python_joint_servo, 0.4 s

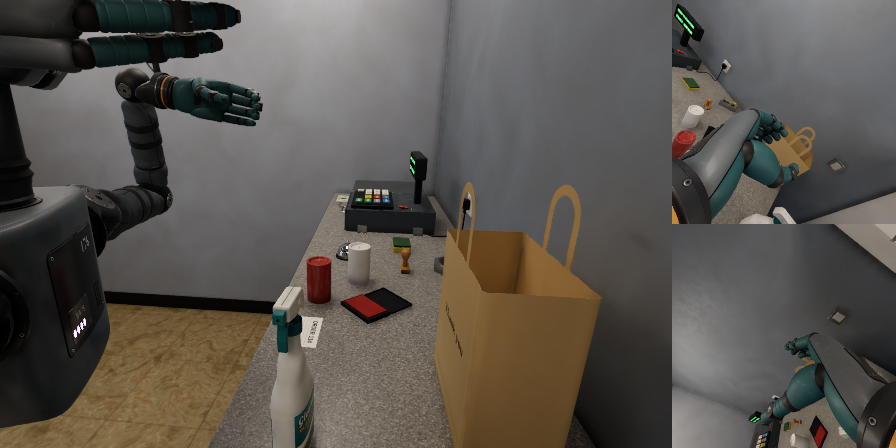R joints 37 99 52 137 -81 67 -30, 252 -158 604, 55 82 16, 83 -56 -4, 96, tips 15 -12 123, 21 106 124, 4 106 125, -13 107 122, -28 104 102. L joints 48 75 33 124 100 -88 107, 317 242 529, 49 -85 -19, -87 -50 2, 47, tips 16 -19 124, 21 -80 125, 4 -82 125, -12 -84 122, -28 -86 109. Torso joints 814. Camera 300 -471 517, 26 92 -30, 96 -27 1
right.servo_j([0.653, 1.722, 0.899, 2.388, -1.408, 1.166, -0.519])
right.gripper.move(0.096)
right.move_thumb(0.015, -0.012, 0.123)
right.move_index(0.021, 0.106, 0.124)
right.move_middle(0.004, 0.106, 0.125)
right.move_ring(-0.013, 0.107, 0.122)
right.move_little(-0.028, 0.104, 0.102)
left.servo_j([0.844, 1.302, 0.576, 2.169, 1.739, -1.540, 1.864])
left.gripper.move(0.047)
left.move_thumb(0.016, -0.019, 0.124)
left.move_index(0.021, -0.080, 0.125)
left.move_middle(0.004, -0.082, 0.125)
left.move_ring(-0.012, -0.084, 0.122)
left.move_little(-0.028, -0.086, 0.109)
torso.move(0.814)

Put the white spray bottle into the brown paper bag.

right.servo_j([0.654, 1.721, 0.900, 2.388, -1.407, 1.167, -0.519])
left.servo_j([0.808, 1.229, 0.421, 2.280, 1.705, -1.413, 1.630])
left.gripper.move(0.059)
left.move_thumb(0.015, -0.010, 0.124)
left.move_index(0.021, -0.084, 0.125)
left.move_middle(0.004, -0.084, 0.125)
left.move_little(-0.028, -0.086, 0.110)
